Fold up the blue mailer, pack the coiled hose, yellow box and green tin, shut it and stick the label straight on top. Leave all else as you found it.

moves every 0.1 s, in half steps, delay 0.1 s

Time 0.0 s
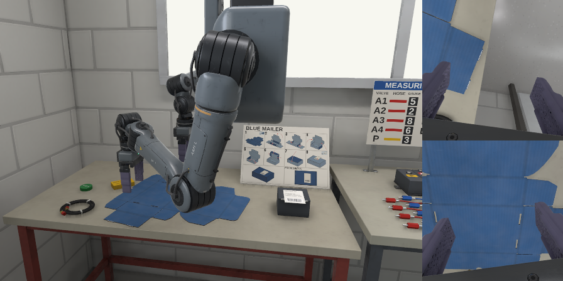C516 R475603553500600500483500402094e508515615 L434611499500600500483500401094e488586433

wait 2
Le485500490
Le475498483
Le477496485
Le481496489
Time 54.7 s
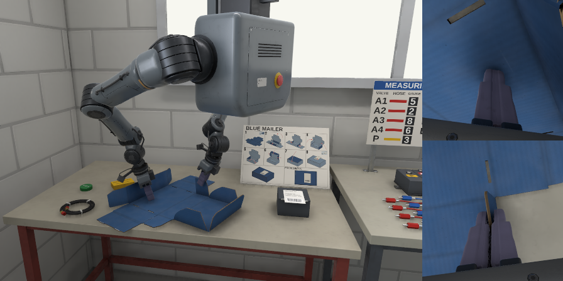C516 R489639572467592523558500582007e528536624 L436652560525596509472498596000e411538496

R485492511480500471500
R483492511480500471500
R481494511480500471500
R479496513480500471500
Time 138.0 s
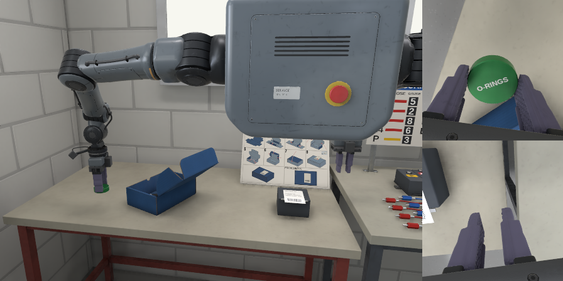C516 R623606522500600501599500489023e676509480 L399625529500600500500500600055e411513469

L606500563500578500500
L609500563500580500500
L609500563500580500500e535516564
L609500563500578500500e542512569
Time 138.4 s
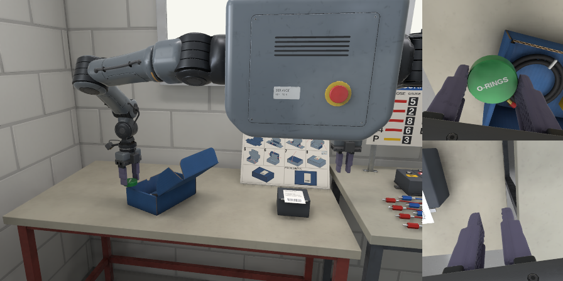C516 R623606522500600501599500489023e676509480 L420625541500600500552500585055e416517481

L601500559500572500500
L562500534500544500500
L519500510500514500500
hold
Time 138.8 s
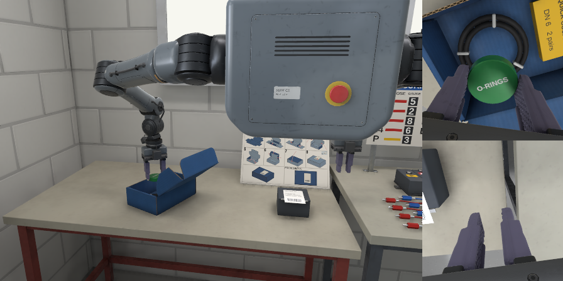C516 R624606523500600501599500489023e676509480 L443625555500600500590500543055e424520494

hold
hold
hold
L500540500
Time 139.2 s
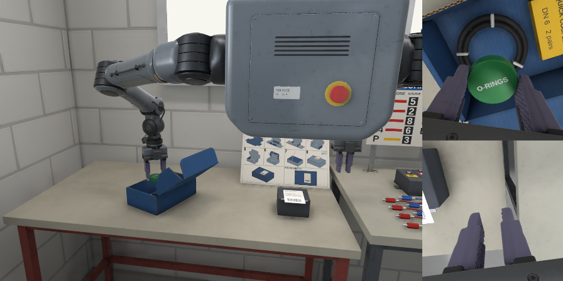C516 R623606522500600501599500489023e676509480 L443625555500600500591500542055e424520494

L503582500
L506592498
L502582499
L497564500
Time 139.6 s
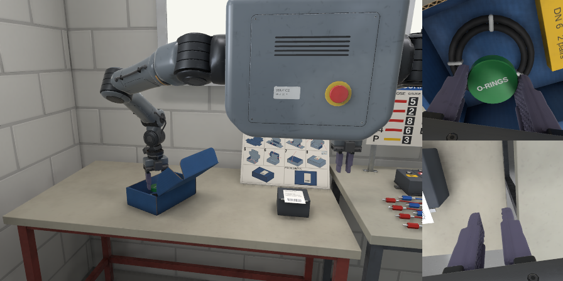C516 R623606522500600501599500489023e676509480 L444639555500600499591500542055e429526497

L500546500
L500530500
L500518500500500500510
L497506500500500500507
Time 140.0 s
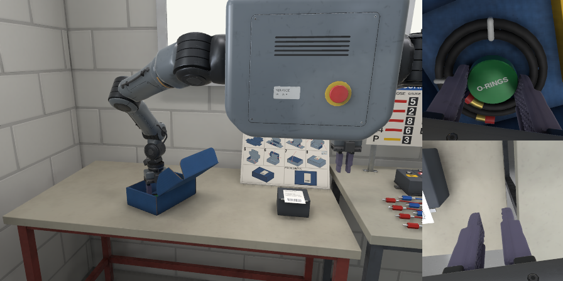C516 R623606522500600501599500489023e675509480 L444650555500600500591500542055e433533499

L500500500
hold
hold
hold
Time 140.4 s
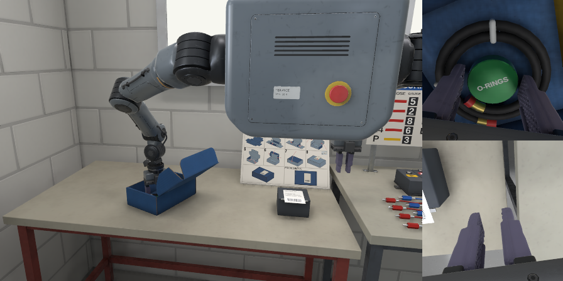C516 R623606522500600501599500489023e675509480 L443651555500600500591500542063e434533499

hold
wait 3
L500482500
L500458500
L498434501
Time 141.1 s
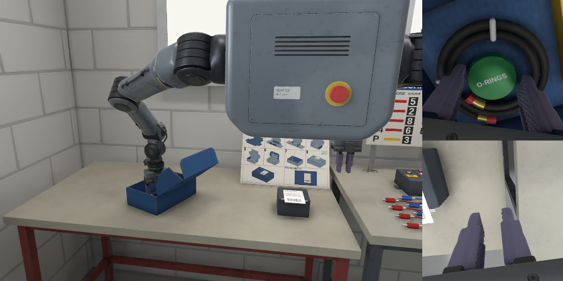C516 R623606522500600501599500489023e676509480 L444648555500600500591500542062e433532499

L498420501
L500418500
L500418500
L500404500e477456485
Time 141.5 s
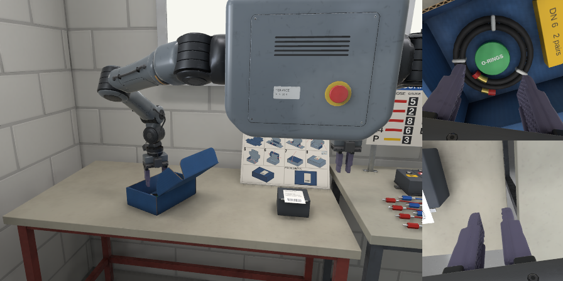C516 R623606522500600501599500489023e676509480 L443631555500600500591500542062e426524495

L503388500501504502506e475452479
L510382497504520507500e478452479
L519386492506538513511
L535392486507546518500
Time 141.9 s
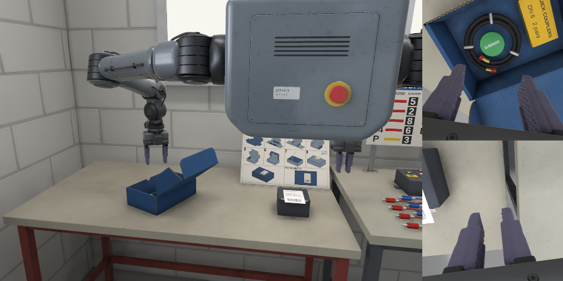C516 R623606522500600501599500489023e676509480 L445606554496600503595503532062e421513490

Re502500499 L549400478505546519517e497460500
Re502500499 L565424472502544519500e510446515
L575448469502540519506e523438531
L587470461501540520500e539436548
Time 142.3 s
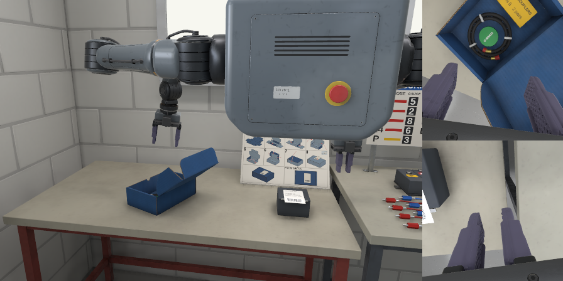C516 R623606522500600501599500489023e676509479 L457586549484598511599516499084e420504489

L598486455499544521505e559442565
L604502453498546523500e586442582
L604516453498544523504e618436592
L589540460498540523500e636446590
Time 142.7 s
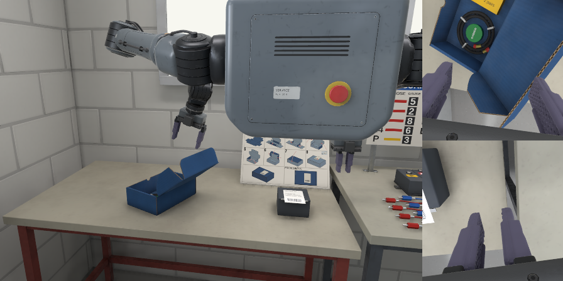C516 R623606522500600501599500489023e676509480 L479584539473594519589532467094e433490503

L568566470497534521500e636486580
L543560480496522514500
L518526490498510504500
hold
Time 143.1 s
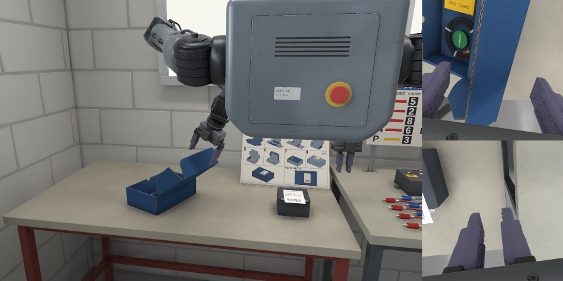C516 R624606522500600501599500489023e676510480 L492595533465591524575542449094e460486520

L498500501
hold
L491520508
L473552517
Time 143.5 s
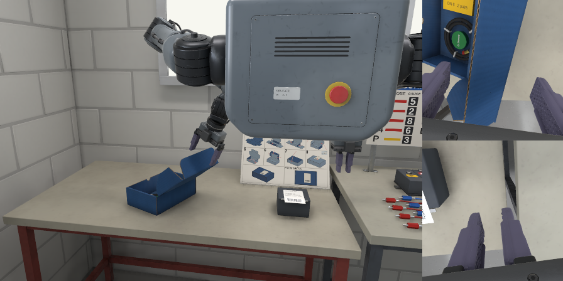C516 R623606522500600501599500489023e676510479 L492595533466591524574542448094e460486520

L464570522
L464568525
L460532527e459532485
L455482530e442502470
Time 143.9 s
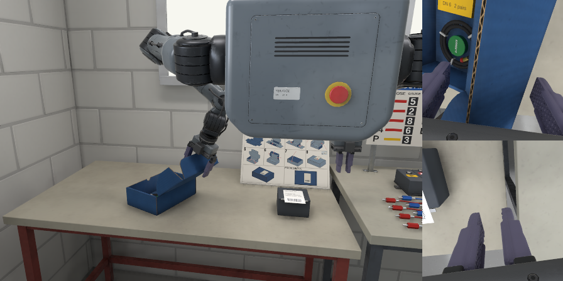C516 R623606522500600501599500489023e676510479 L484610539465591524574542448094e456495520

L447452536
L441446541
L438454541
L436464542
